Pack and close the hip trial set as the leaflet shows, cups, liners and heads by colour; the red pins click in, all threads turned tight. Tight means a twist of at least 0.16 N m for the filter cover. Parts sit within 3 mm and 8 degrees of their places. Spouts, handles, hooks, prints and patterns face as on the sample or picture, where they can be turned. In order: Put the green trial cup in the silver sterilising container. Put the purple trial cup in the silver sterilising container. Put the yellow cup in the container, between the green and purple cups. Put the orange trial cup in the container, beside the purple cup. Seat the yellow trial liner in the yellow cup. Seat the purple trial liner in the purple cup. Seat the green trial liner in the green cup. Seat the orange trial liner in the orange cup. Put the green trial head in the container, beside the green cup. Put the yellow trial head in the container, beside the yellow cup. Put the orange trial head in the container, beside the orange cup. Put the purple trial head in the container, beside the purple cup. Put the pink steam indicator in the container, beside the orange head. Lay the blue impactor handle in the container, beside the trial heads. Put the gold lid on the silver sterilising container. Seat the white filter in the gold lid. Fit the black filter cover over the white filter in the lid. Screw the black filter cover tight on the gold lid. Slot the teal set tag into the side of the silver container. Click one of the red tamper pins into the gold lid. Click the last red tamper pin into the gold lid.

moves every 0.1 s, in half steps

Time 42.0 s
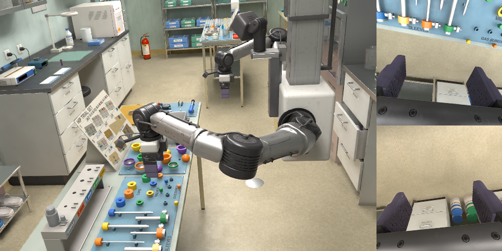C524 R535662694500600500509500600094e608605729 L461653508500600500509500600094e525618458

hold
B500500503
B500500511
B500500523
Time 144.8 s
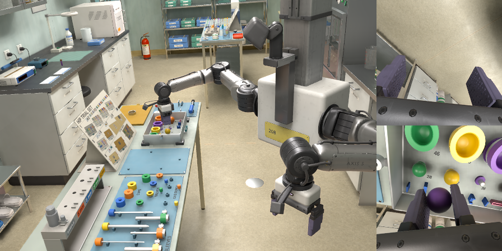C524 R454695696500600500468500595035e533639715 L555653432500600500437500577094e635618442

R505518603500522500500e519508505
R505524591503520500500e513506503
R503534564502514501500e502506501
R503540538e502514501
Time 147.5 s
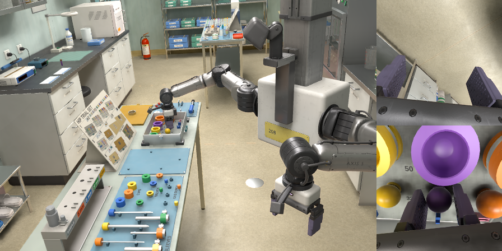C524 R456712716500600500482500598042e535643715 L555653432500600500437500577094e635618442

R502470501
R504448514500490500482
R511432534500474500500
R518434558500456500500e529492505
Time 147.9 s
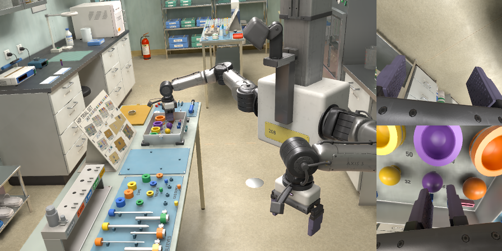C524 R457701721500600500470500596024e537640716 L555653432500600500437500577094e635618442

R526452577500442500500
R530476585500432500500
R530490588501430498500
R529498589500430500500
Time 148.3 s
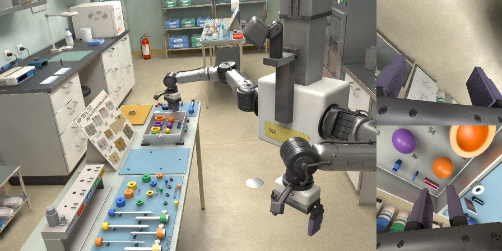C524 R463696738500600500430500572024e542640717 L555653432500600500437500577094e635618442

R529502589500430500500
R528508584502432501500
R525512578502436501500
R522514569500444500500
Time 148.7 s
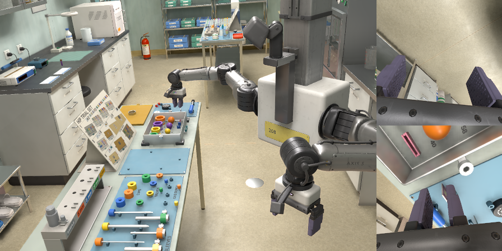C524 R469697755500600499406500533024e541642717 L555653432500600500437500577094e635618442

R519516556501454498500
R513516541503466500500
R507514526502478501500
R504508514500488500500
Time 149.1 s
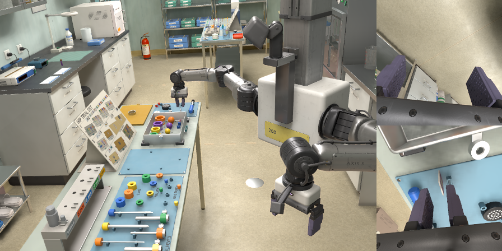C524 R472700763500600500401500512024e538644716 L555653432500600500437500577094e635618442

R501504506
hold
R500500500502500501500
hold
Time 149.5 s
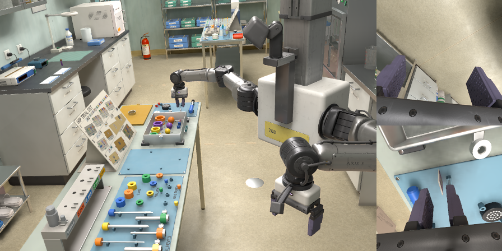C524 R472701763500600500401500511024e538644716 L555653432500600500437500577094e635618442

hold
hold
R496514499500494500500
R493528499500490500500
